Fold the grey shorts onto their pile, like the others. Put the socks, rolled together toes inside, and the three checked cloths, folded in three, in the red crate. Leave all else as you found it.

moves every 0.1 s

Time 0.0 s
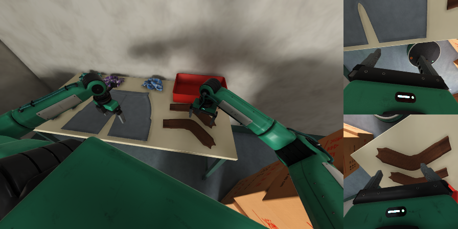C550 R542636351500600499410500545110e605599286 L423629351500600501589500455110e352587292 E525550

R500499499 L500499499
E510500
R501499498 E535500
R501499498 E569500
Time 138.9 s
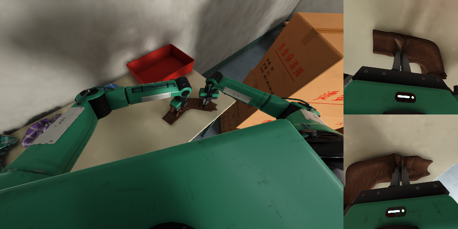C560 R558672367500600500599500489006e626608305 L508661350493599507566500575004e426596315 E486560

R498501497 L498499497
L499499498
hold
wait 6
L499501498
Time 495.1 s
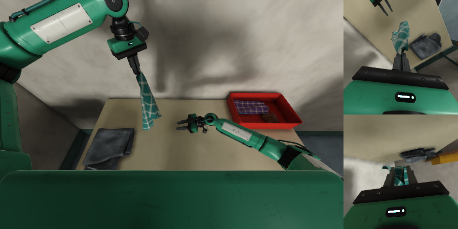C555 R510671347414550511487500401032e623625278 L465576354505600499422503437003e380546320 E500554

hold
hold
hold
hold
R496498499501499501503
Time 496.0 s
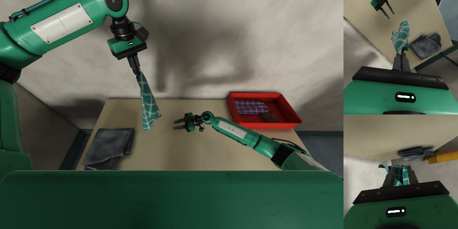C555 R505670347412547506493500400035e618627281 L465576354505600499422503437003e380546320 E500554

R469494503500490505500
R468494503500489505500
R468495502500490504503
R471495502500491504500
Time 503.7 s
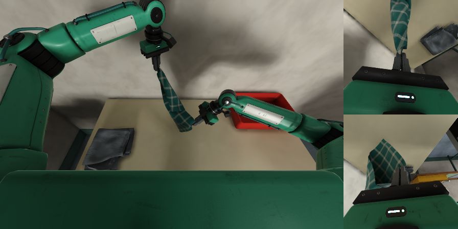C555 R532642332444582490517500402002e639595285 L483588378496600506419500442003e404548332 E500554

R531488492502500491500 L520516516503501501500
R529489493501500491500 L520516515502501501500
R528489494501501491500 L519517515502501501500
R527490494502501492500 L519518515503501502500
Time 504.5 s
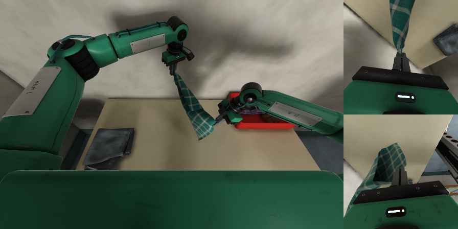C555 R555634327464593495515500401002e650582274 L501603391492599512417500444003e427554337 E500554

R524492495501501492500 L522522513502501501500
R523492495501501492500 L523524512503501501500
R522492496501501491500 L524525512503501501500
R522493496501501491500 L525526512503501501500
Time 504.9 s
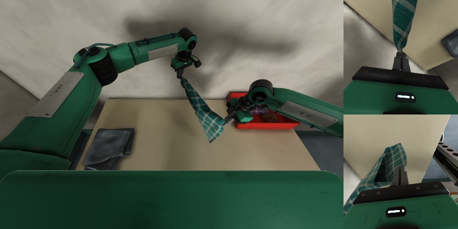C555 R567631325477597497513500401002e652578269 L513615398490598515416500445003e441560337 E500554

R521494496502501492500 L525526512503501501500e544512497
R518495497502501493500 L523524510502501501500
R514496498501501494500 L519520508502501501500
R509497498500500495500 L513515506
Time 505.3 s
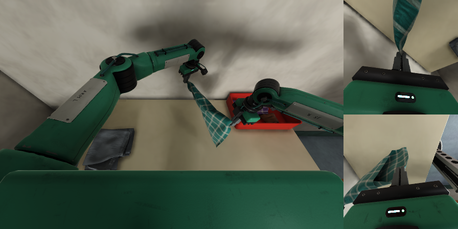C555 R575630324487599499512500401002e653575266 L523627403488598517416499446003e456566335 E500554

R505498499500500497500 L507508503
L502503500501500500500
hold
hold
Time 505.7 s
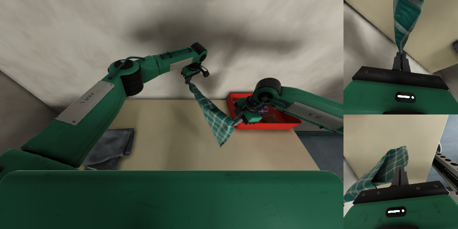C555 R577630324490599498512500401002e654575266 L526630404488598518416500446003e461567334 E500554

hold
hold
hold
hold
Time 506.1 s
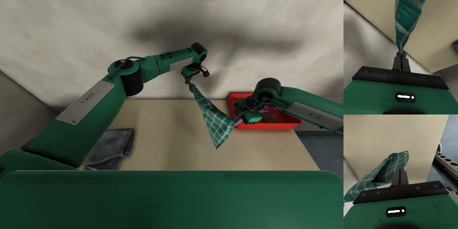C555 R577630324490599498512500401002e654575266 L526630404488598518416500446003e461567334 E500554

hold
hold
hold
hold
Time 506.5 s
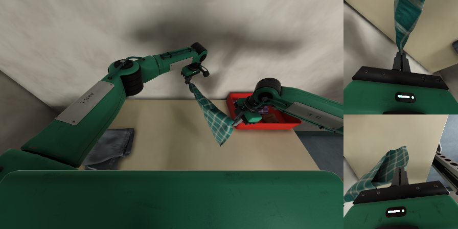C555 R577630324490599498512500401002e654575266 L526630404488598518416500446003e461567334 E500554

hold
hold
hold
hold
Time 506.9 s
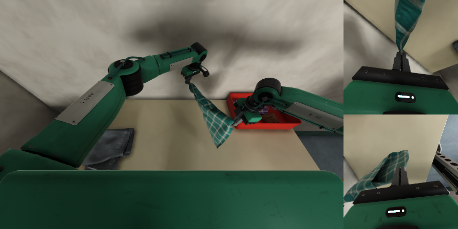C555 R577630324490599498512500401002e654575266 L526630404488598518416500446003e461567334 E500554

hold
hold
hold
hold
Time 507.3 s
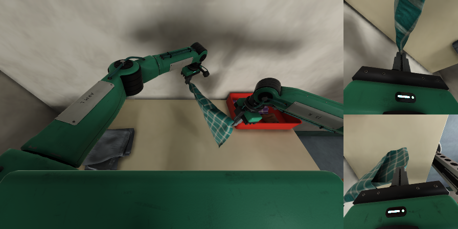C555 R577630324490599498512500401002e654575266 L526630404488598518416500446003e461567334 E500554

hold
hold
hold
hold
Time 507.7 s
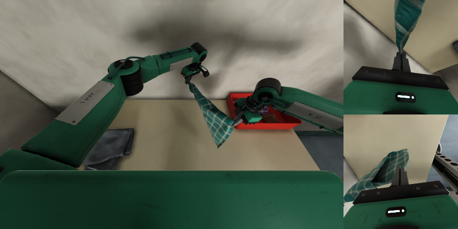C555 R577630324490599498512500401002e654575266 L526630404488598518416500446003e461567334 E500554

hold
R498494499 L498500498499500499500
R497488499 L498502498498500498500
R495478499500500501500 L497506496496500497500
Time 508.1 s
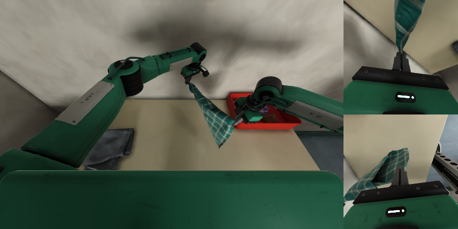C555 R577628324490599498512500401002e654575266 L525630404489598517416500446003e460568334 E500554

R494468500500500502500 L497509493495500496500
R493461501500500503500 L498510491493500495500
R491457502500500503500 L499510490492500495500
R490456503500500503500 L500511488491500494500
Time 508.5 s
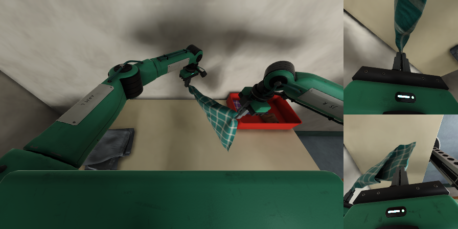C555 R574612325486599499512500401002e653572269 L525635401495600507416500446003e459572334 E500554

R489456505499500503500e493490519 L501511486491500493500
R487456507499501503500 L502510485490500493500
R486457509 L502509483490500493500
R485458510500500502500 L503507482490500493500
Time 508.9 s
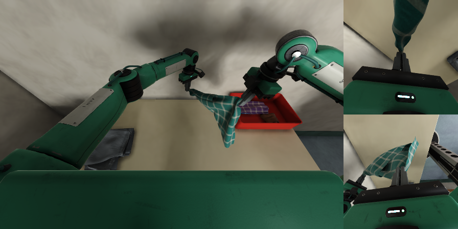C555 R570595328482598498511500401002e650567277 L526639396504600494416500446003e458576333 E500554

R484459512500500503500 L504505480490500493500
R484460513500500503500 L506504478489500493500
R483461514500500503500e485481526 L507503477490500494500
R483465514500500503500e486476522 L507502477491501494500e500507499
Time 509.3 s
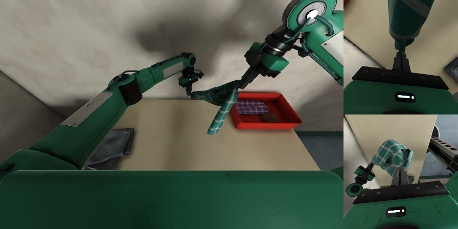C555 R563575335478597497512500401002e644561289 L529641387515596477416500446003e456581333 E500554

R484470513500500502500e488478517 L506500479492501494500
R488479509e492483511 L504498485494500496500
R492487505500500501500e496488505 L502500490496500498500
L501499494
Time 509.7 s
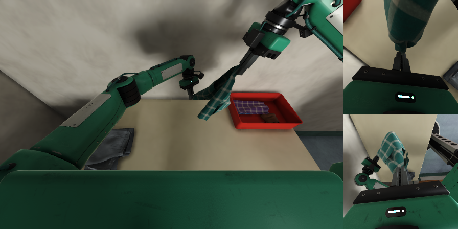C555 R559566339476597497512500401002e641553294 L532642381520592467416500446003e455583333 E500554

hold
R499498499
L498499499
hold
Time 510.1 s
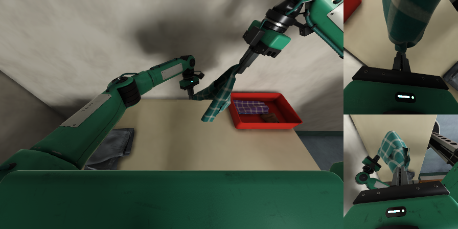C555 R558566340475597497512500401002e640552294 L532642380520592467415500447003e454583333 E500554

hold
hold
hold
hold
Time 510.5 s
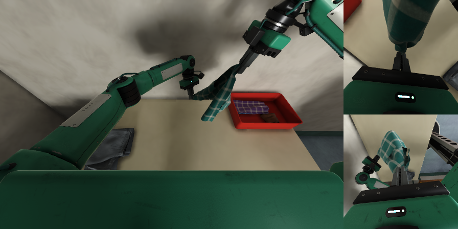C555 R558566340475597497512500401002e640552294 L532642380520592467416500447003e454583333 E500554

hold
hold
hold
hold
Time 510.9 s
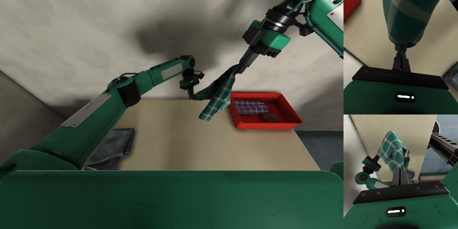C555 R558566340475597497512500401002e640552294 L532642380520592467416500447003e454583333 E500554

hold
hold
L498499498500500500515
hold
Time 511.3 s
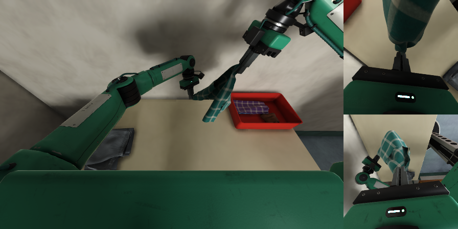C555 R558566340475597497512500401002e640552294 L532642380520592467416500447005e454583333 E500554

hold
hold
L499499498500500500518
hold
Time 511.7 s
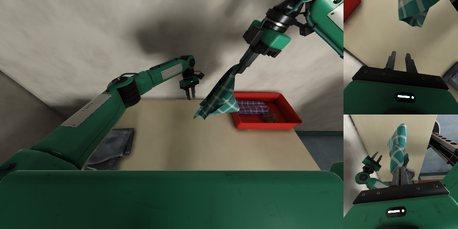C555 R558566340475597497512500401002e640552294 L532642380520592467416499446036e454583333 E500554

hold
hold
hold
hold
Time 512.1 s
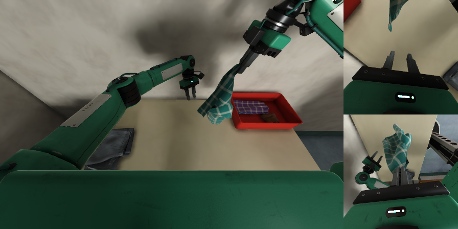C555 R558566340475597497512500401002e640552294 L532642380520592467416499446036e454583333 E500554

hold
hold
hold
L498498498
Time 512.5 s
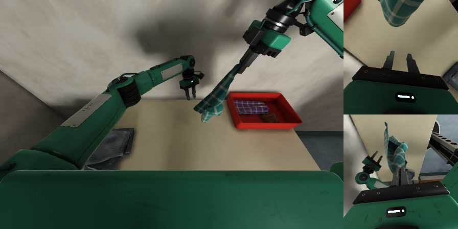C555 R558566340475597497512500401002e640552294 L532642380520592467416499446036e454583333 E500554

hold
hold
hold
hold
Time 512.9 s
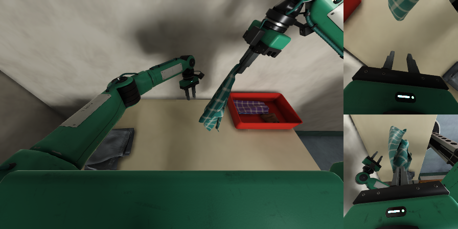C555 R558566340475597497512500401002e640552294 L532642380520592467416499446036e454583333 E500554

hold
hold
R498499499 L495498499500498499500
R497500499 L489497499500496499500
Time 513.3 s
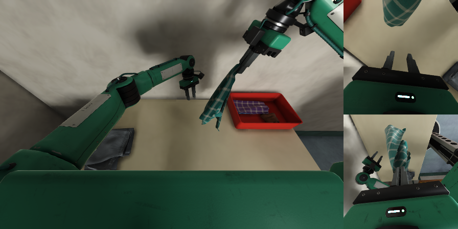C555 R558566340475597497512500401002e640552294 L531641380521592467416500446036e453583333 E500554

R495501499 L480496499499494498500
R494501500 L472495499497492498500
R493501500 L465494499496489497500
R492501500 L463494499496488497500e457506498
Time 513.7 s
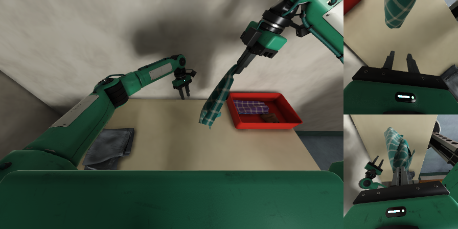C555 R557567340475597497512500401002e640552295 L521640381528590467423500436036e438586334 E500554

R491502500 L462495498496488496500e456506496
R491502501 L463495497496487495500e456507494
R491502501 L463495494496487494500
R490501501 L464496490495488492500
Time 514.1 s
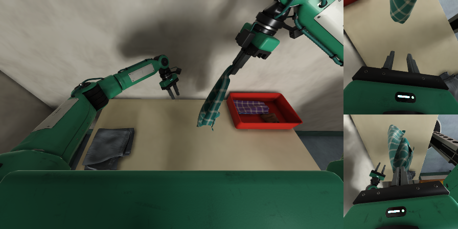C555 R553568341475597497512500401002e638553297 L505638380540586469437501422036e417589331 E500554

R488501501 L465496485495488491500
R487501501 L465496482495487492500
R487502501 L465496479495487492500
R488502501 L466496478495488491500e454511472
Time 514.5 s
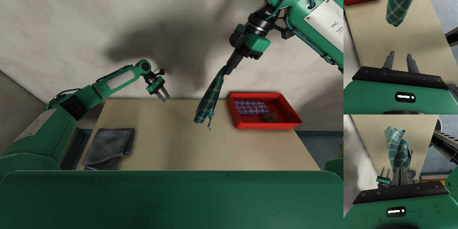C555 R549569342475597497512500401002e635553301 L490637373556578472453502412036e395596321 E500554

R487502501 L468496477495488491500e457509470
R487502501 L470497478495487491500e460509467
R487502501 L471498478496487490500e461509464
R486503502 L472498478498487490500
